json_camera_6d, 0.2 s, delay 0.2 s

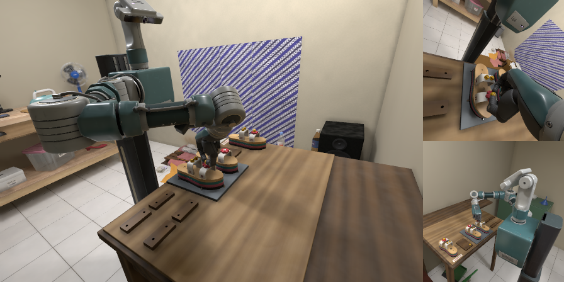R -12 67 610, 7 90 43, -44 -36 82, 2, tips 18 34 106, 18 57 108, 7 44 68, -10 41 60, -21 41 54. Base. Camera 390, -9 -92 -39
{"arm": {"position": [-0.012, 0.067, 0.610], "rotation": [-0.896, 0.251, -0.367, -0.438, -0.363, 0.822], "gripper": 0.002, "thumb": [0.018, 0.034, 0.106], "index": [0.018, 0.057, 0.108], "middle": [0.007, 0.044, 0.068], "ring": [-0.010, 0.041, 0.060], "little": [-0.021, 0.041, 0.054]}, "base": [0.000, 0.000, 0.000]}

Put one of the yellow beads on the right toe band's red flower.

{"arm": {"position": [-0.011, 0.070, 0.610], "rotation": [-0.896, 0.250, -0.366, -0.437, -0.363, 0.823], "gripper": 0.000, "thumb": [0.018, 0.033, 0.106], "index": [0.018, 0.058, 0.108], "middle": [0.007, 0.044, 0.068], "ring": [-0.010, 0.041, 0.060], "little": [-0.021, 0.040, 0.055]}, "base": [0.000, 0.000, 0.000]}
